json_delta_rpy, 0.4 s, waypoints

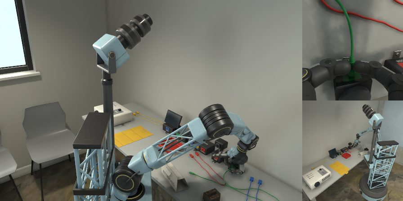R 682 265 835, -15 24 -96, -55 78 28, 3, tips 0 -16 156, 30 123 159, 0 11 159, -30 120 162. Base. Camera 126 -955 1794, 3 93 -38, 100 -2 2

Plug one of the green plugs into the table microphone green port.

{"arm": {"position": {"x": 9.7, "y": 7.7, "z": -0.1}, "rotation": {"roll": 0.0, "pitch": 0.1, "yaw": -0.2}, "grip": 0.00, "thumb": {"thumb_x": 0.0, "thumb_y": 14.2, "thumb_z": -8.5}, "index": {"index_x": 0.0, "index_y": 0.7, "index_z": -0.7}, "middle": {"middle_x": 0.0, "middle_y": -23.4, "middle_z": -16.1}, "ring": {"ring_x": 0.0, "ring_y": 2.0, "ring_z": -1.7}}, "base": {"forward": 0.1, "left": 0.0, "turn_left": 0.0}}
